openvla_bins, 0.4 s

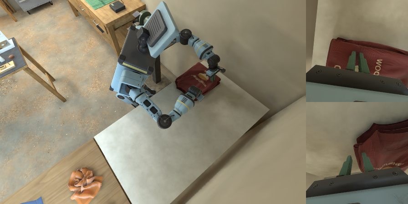R 383 -44 1266, 42 15 90, -63 -66 41, 31. L 523 -197 1327, 26 60 76, -77 60 -21, 10. Base. Camera 1215, -7 -48 -88

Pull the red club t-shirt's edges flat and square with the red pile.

138 118 124 134 113 128 72 117 99 95 147 115 133 90 128 128 128
